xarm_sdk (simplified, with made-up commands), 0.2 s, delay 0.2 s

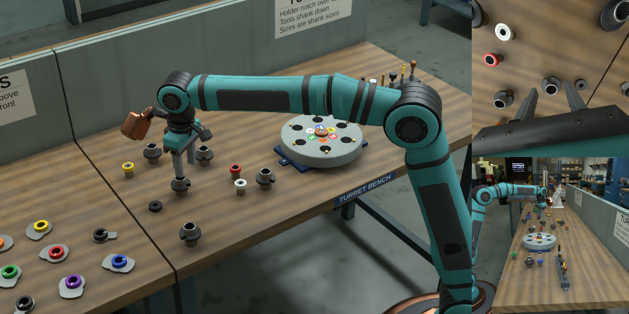R 590 545 105, 1 0 -100, -56 83 -1, 51. Base. Camera -675 1038 1102, 72 -37 -59, -47 -88 -3
arm.set_servo_cartesian([589.9, 545.4, 105.0, -179.7, 0.3, -146.2])
arm.set_gripper_position(391)
base.move(0.0, 0.0, 0.0)

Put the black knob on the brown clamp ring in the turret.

arm.set_servo_cartesian([588.3, 637.1, 65.4, -179.8, 0.1, -140.3])
base.move(-0.1, -0.2, 0.0)
